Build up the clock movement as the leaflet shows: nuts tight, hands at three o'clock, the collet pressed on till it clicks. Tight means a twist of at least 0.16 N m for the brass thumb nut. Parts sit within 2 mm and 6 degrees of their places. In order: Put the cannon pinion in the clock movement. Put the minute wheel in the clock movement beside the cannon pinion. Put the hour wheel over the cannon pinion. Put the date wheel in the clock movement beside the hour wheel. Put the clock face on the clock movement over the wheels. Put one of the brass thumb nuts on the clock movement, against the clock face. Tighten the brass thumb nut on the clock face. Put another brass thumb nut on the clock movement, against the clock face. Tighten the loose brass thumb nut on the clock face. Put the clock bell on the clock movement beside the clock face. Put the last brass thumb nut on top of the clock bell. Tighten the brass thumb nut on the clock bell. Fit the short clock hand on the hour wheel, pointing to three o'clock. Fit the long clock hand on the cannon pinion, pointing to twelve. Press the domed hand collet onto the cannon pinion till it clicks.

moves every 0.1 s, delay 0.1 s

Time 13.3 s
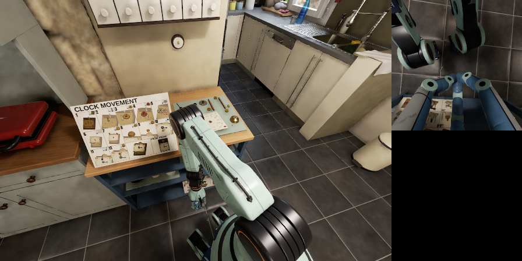C549 R506735308508591460402514512000t500494647i507502647m497504646e494593339

R500521501e501521500
R500520501e500520500
R499519501e500519500
R499520500e499520500
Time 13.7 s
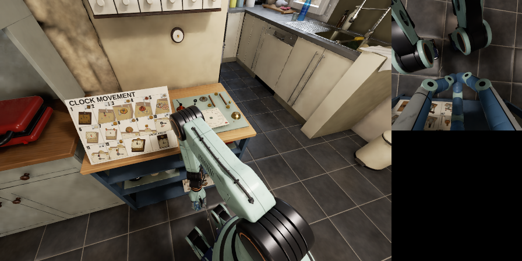C549 R506736308508591460402514512000t500494647i507502647m497504646e494593339

R500519500e499518500
R500519501e499519501
R500521500e499521502
R500520500e498520501
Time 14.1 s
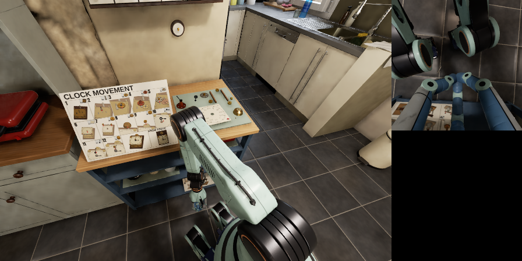C549 R507736307508591460402514512000t500494647i507502647m497504646e495593338

R499519500e498519502
R499517500e498517502
R500512500e498512502
R500507501e499508501
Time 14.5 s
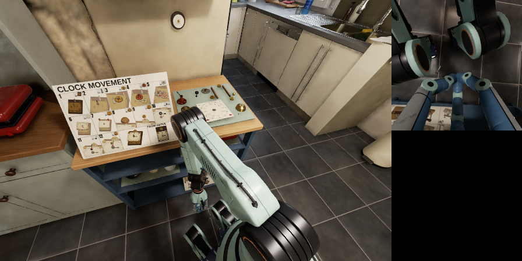C549 R508735305508591460402514512000t500494647i507502647m497504646e496592337

Re500503501
R500501500
hold
hold
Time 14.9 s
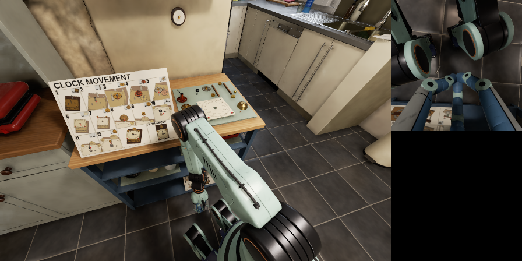C549 R509733304508591460402514512000t500494647i507502647m497504646e496590336

hold
B500500506
B500500519
B500500535
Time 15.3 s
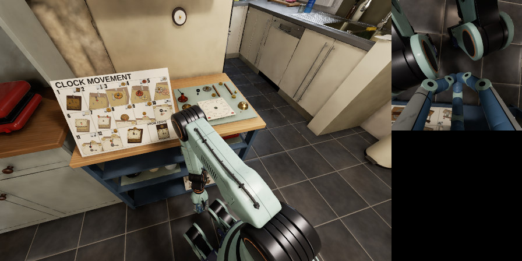C549 R509733304508591460402514512000t500494647i507502647m497504646e496590336

B500500549
R500500500 B500500561
B500500566
B500500566
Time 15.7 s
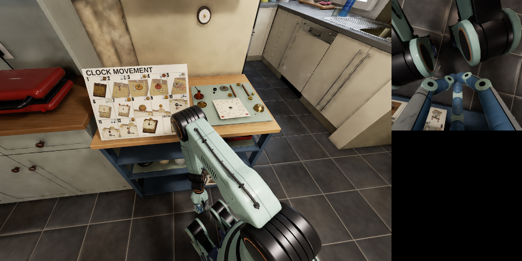C549 R509733304508591460402514512000t500494647i507502647m497504646e496590336

B500500563
B500500554
B500500542
B500500528
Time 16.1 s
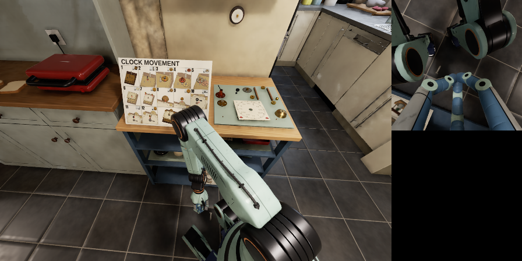C549 R509733304508591460402514512000t500494647i507502647m497504646e496590336

B500500512
hold
hold
R500502501 B500500501
R500510504502501499500
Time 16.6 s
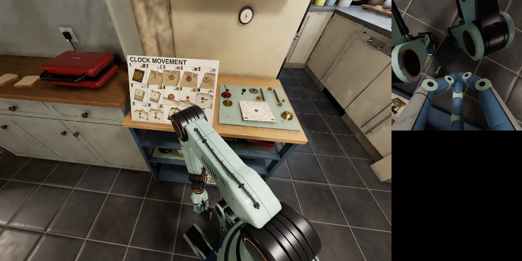C549 R509734304508591460402514512000t500494647i507502647m497504646e496590336

R499525509506503496500
R499541515510505494500
R500552518514507494500
R501559519517509494500
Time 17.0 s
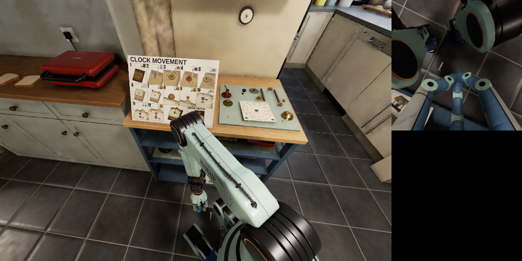C549 R509747309511594469404518519000t500494647i507502647m497504646e494604335

R501561519518509493500
R502557517518509494500
R502549515516508496500
R501537511513506498500
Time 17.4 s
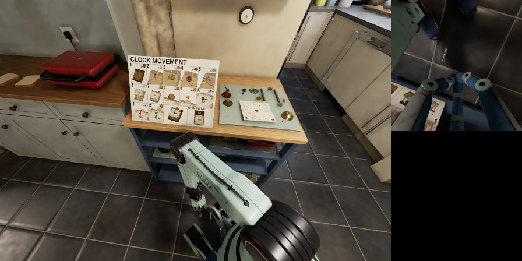C549 R511772316518598491409520537000t500494647i507502647m497504646e492627329

R501525506510504499500
R501512503
R500503502502501500500
R500501501
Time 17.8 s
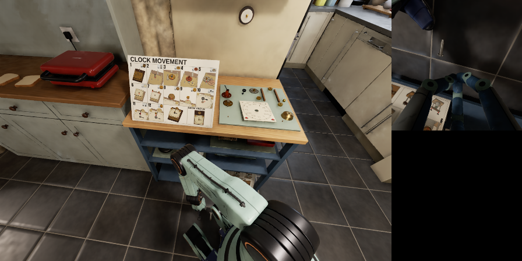C549 R511781319519598501412517544000t500494647i507502647m497504646e492633326

hold
hold
Rt500513493i482492488m514489489
Rt500492503i501503500m495501502
Rt500458507i530519507m469516508
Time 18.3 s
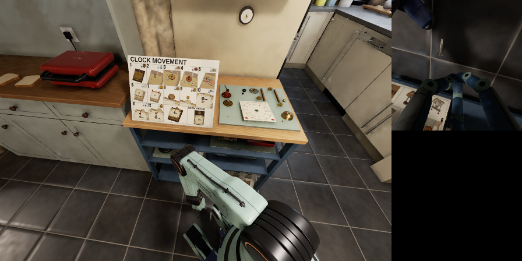C549 R511782319519598502412516544000t500493648i508502648m496504647e492634326

Rt500435502i555534502m445530504
Rt500441498i556533499m443532499
Rt500463493i538522494m458524493
Rt500485495i520511493
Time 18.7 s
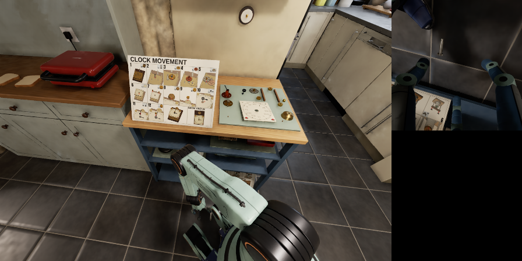C549 R511782319519598502412516544129t500426650i563536650m439535650e492634326

Rt500492497
Rm496502498
hold
hold
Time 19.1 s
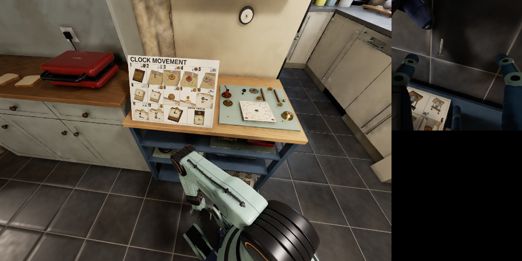C549 R511782319519598502412516544142t500418647i571541646m429541647e492634326

Rt500508500i492496500m507496500
Rt500512500i489494500m511494500
Rt500511500i489494500m510494500
Rt500508500i490494500m509495500
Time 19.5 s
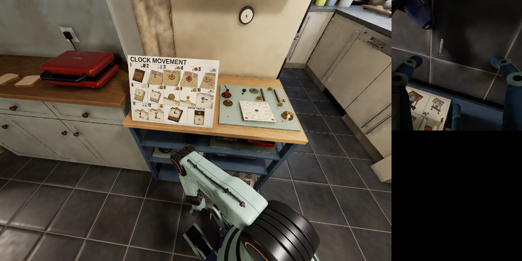C549 R511782319519598502412516544125t500429647i561535647m439535647e492634326

Rt500506500i490494500m510494500
Rt500505500i489494500m510494500
Rt500506499i490494500m510494500
Rt500507499i490494500m510494500
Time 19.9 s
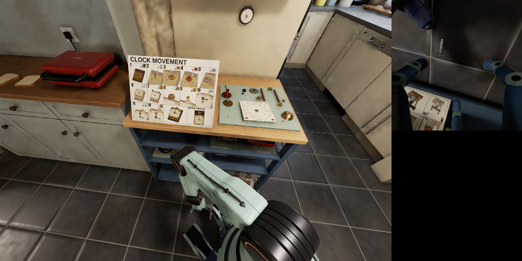C549 R511782319519598502412516544102t500436647i549528647m450529647e492634326

Rt500508500i489494500m510494500
Rt500508500i489494497m510494498
Rt500509500i489494492m510494493
Rt500509500i489494488m510494490
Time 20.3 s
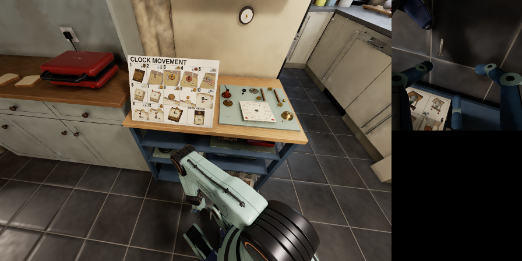C549 R511782319519598502412516544075t500447647i535520644m463521644e492634326

Rt500509500i490494489m511494488
Rt500512494i496498494m509495492
Rt500512490i497498497m504498495
Rt500512488i497499499m503499499
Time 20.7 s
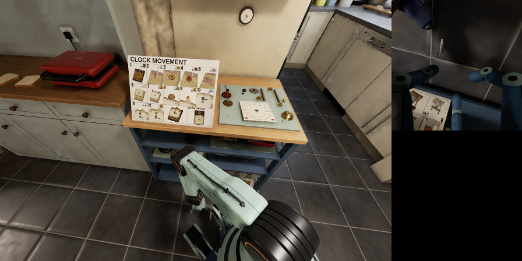C549 R511782319519598502412516544050t500461641i527515633m474515633e492634326

Rt500511492i499499499m501499499
Rt500505500i495497498m505497498
Rt500497503i499499500m501499500
Rt500499498
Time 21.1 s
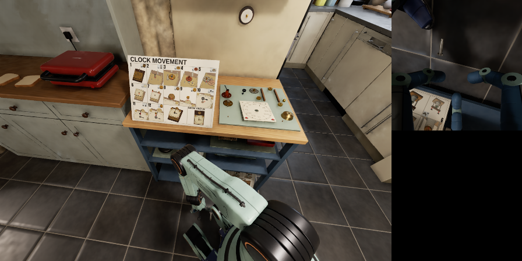C549 R511782319519598502412516544040t500469637i523513632m477513632e492634326

Rt500502496
Rt500504496
Rt500501499i497498499m503498499
Rt500502500i501500500m499500500
R501501499
R504507498499499499500
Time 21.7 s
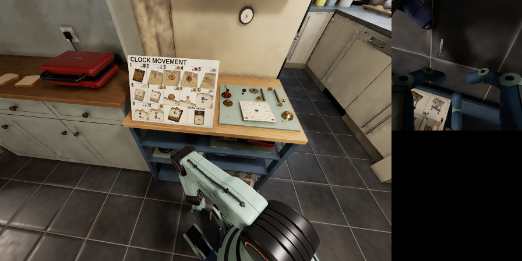C549 R511782319519598502412516544039t500471633i523513632m477513632e492634326

R507512497498499498500i501501500
R508514496498499498500
R507514497498499498500
R508515497498499498500
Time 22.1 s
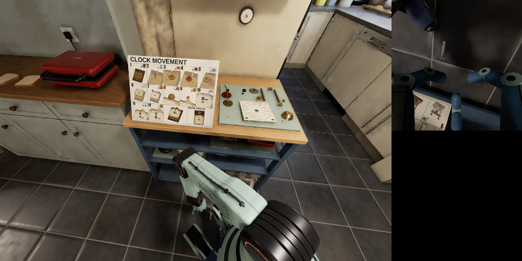C549 R515787318522598499412520542040t500472633i525514632m476514632e494640325

R508515496498499498500
R507514496498499498500
R506512497499499498500
hold
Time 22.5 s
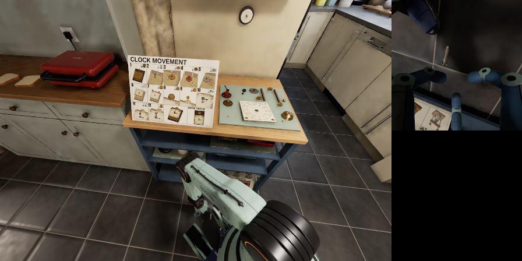C549 R518793316525597496412524541040t500472633i525514632m476514632e497646323

R501501500
hold
hold
hold
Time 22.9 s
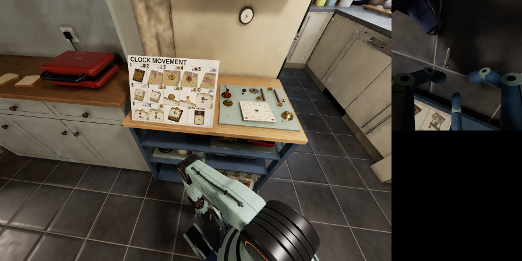C549 R519794316526597497412525540040t500472633i525514632m476514632e497646323

R500501501500502501500
R500503501500506502500
R501505502501510503500
R502506503501515504500
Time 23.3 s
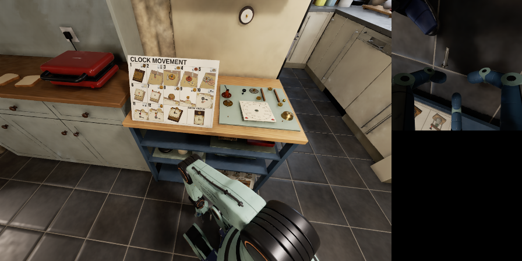C549 R519795316523597495414523546040t500472633i525514632m476514632e499647324

R502507503500520505500
R504508503500524505500
R505508502499526505500
R507508502498528504500
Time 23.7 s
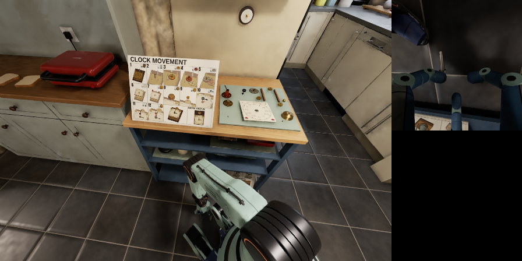C549 R520798317515598490432518571040t500472633i525514632m476514632e506650327

R510507500496530503500
R511505499494530502500
R512504497493529500500
R513503496493527499500
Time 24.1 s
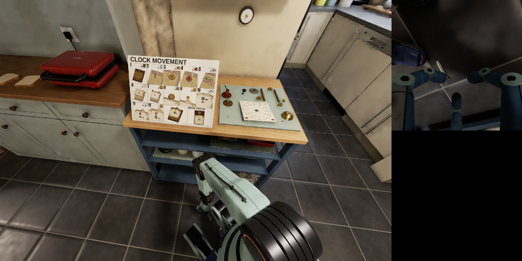C549 R524800316503598479469520593040t500472633i525514632m476514632e517653330

R512502495494524498500
R512501495494521497500
R511500495494516498500
R508499497496511498500
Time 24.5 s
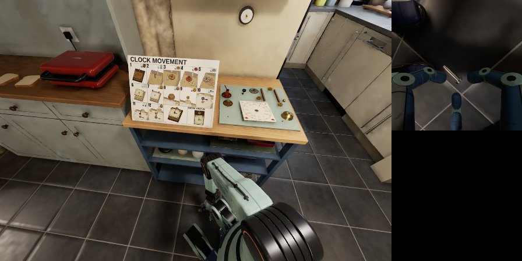C549 R529801314497595470502530595040t500472633i525514632m476514632e524655331

R504500498498507498500
R501500499
hold
hold
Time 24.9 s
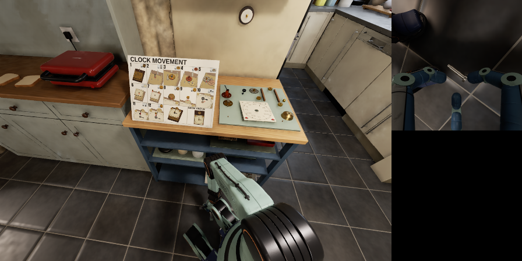C549 R531801313497595468511532594040t500472633i525514632m476514632e526655331

R500508500t500504499i496498500m504498500
R500516500501500500500t500503499i497498499m503499499
R500516499t500503500i497498500m503499500
R500513500t500502499i496498498m504498498
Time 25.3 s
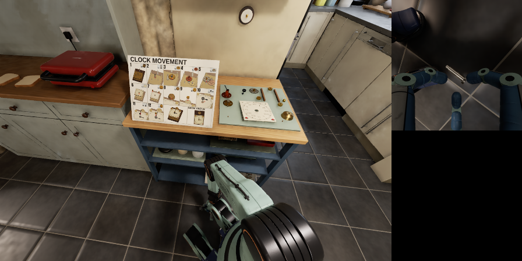C549 R531805313497595468511532594034t500475632i522513632m478512632e527660328

R500509500t500501501i499500501m501499501
R500506500t500502498i496498498m504498498
R500503501t500499500i501500501m499501501
Rt500499500
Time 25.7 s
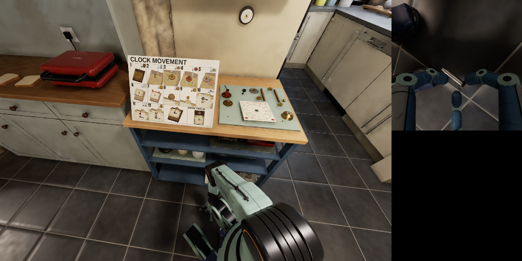C549 R531809313497595469511532594029t500477632i519511631m481511631e528663325

Rt500499501
Ri501501501
hold
R500500498499500501500
R499500495499501501500
R499499495498502500500
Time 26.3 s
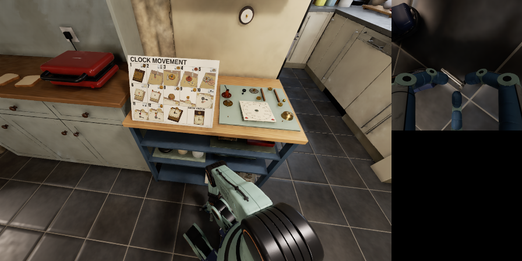C549 R531809312496595468511532594032t500476632i521512633m479512632e528663325

R499499495
hold
R500500499
hold
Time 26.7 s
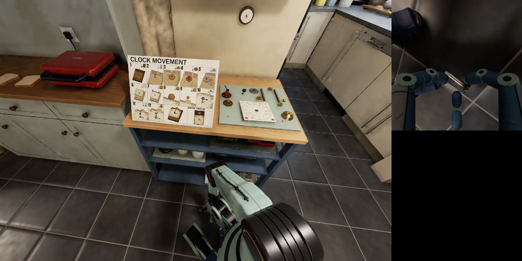C549 R530809310495594467513534593032t500476632i521512633m479512632e528663325

hold
Rt500505500i496497500m504498500
hold
Rt500505500i495497500m504497500
Rt500503500i495498500m504497500
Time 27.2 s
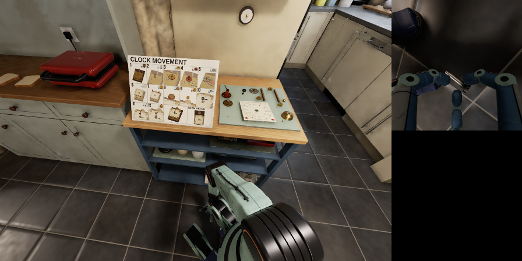C549 R530809310495594467513534593023t500481632i517509633m483510632e528663325

Rt500503500i495498500m504497500
Rt500503500i495497500m504498500
Rt500504500i495497500m504498500
Rt500504500i496497500m504498500
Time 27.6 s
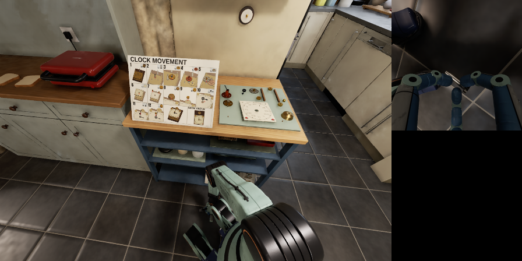C549 R530809310495594467513534593013t500484633i512507633m487507632e528663325

Rt500504500m504498500
Rt500504500i499500499m500501500
Rt500500499i496498497m503499498
Rt500499499
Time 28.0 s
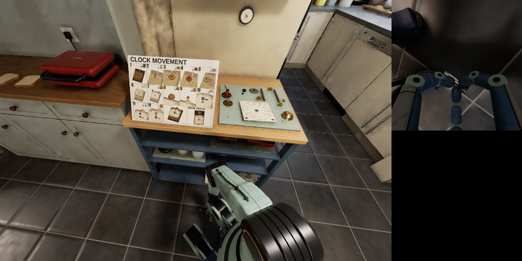C549 R530809310495594467513534593009t500489632i511505633m487507633e528663325

Rt500500499i494498497m505497497
hold
hold
R500501500t500501500
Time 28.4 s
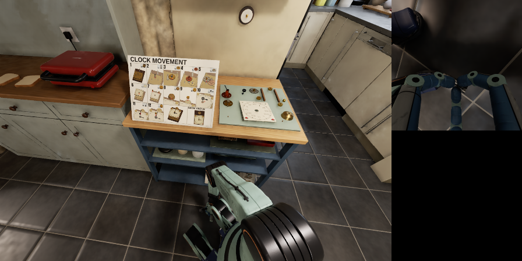C549 R530809310495594467512534593008t500488631i510503633m487506633e528663325

hold
R500501500
hold
hold
R500499501
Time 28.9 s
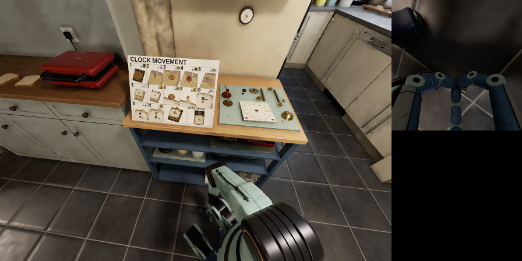C549 R530809310495594467512534593008t500489631i510503632m487506633e528663325

R500497501
R500494502
R501493503
hold
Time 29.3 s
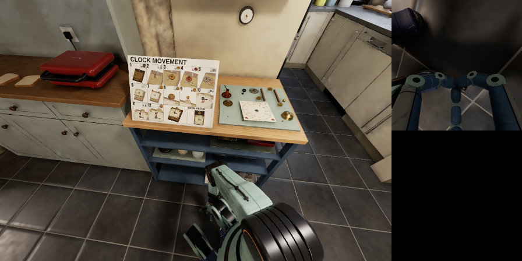C549 R531807311495594467512534593008t500489631i510503632m487506633e528661327

R500499500
hold
hold
R501495506
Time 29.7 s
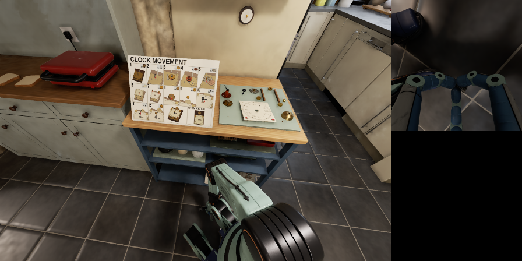C549 R531807311495594467512534593008t500489631i510503632m487506633e527661327

R501491511
R498489512
R494488512
R489488508499500500500
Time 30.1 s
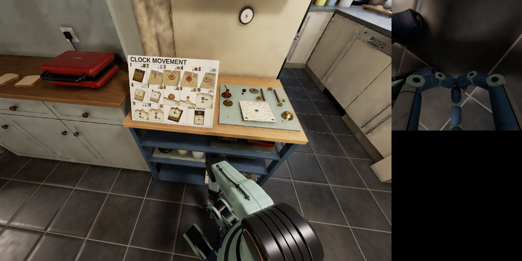C549 R530803316495594467513534593008t500489631i510502632m487506634e527656330

R485490505
R483491503
R482491503
R486493502
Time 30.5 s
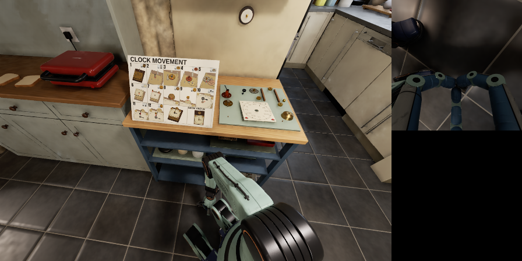C549 R523798318495594466513534593007t500489631i510502632m487506634e521652332

R490495502m505498497
hold
R498499500
hold
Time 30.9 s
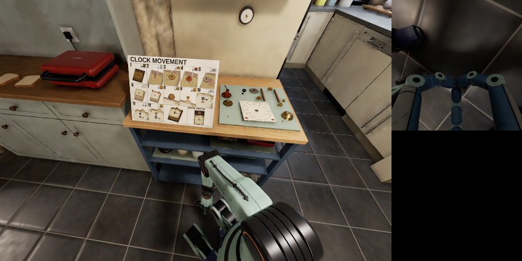C549 R520797319495594466513534593007t500489631i510502632m487507634e519651332

hold
hold
R501497501
R500491501e502491499
R499485501e503485496
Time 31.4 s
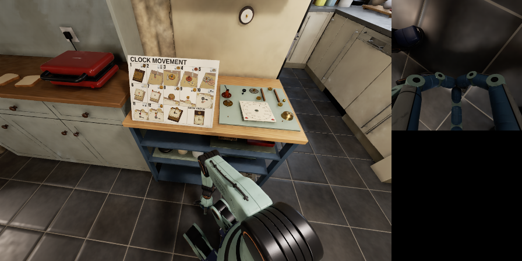C549 R520796319495594466513534593007t500489631i509502632m487507634e519649332

R499481500e503481495
R500478499e502478498
R500474500e501474501
R500478500e501477500
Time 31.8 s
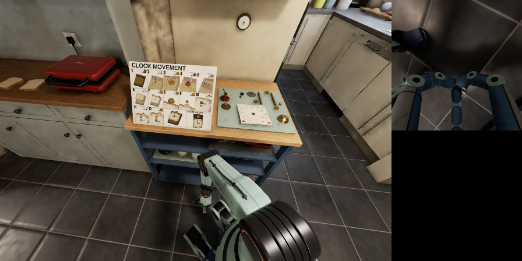C549 R517796321495594466512534593007t500489631i509502632m487507634e518649333

R500481500e502481499
R500481500e501480499
R500481500e501480500
R500483500e501482500
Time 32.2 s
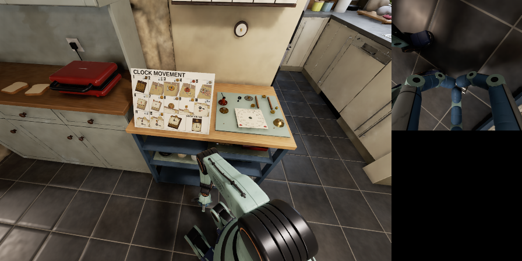C549 R516795323495594466513534593007t500489631i509502632m487507634e517649334

R500482500e501482500
R500481500e501481501
R500482500e500481501
R500481500e500480502
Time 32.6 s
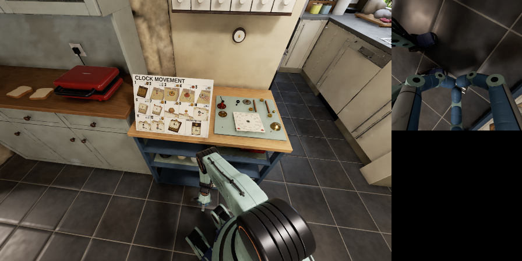C549 R516795323495594466513534593007t500489631i509502632m487507634e517649336

R499480501e500479503
R499481502e500480502
R500481500e500481502
R500479500e499478503
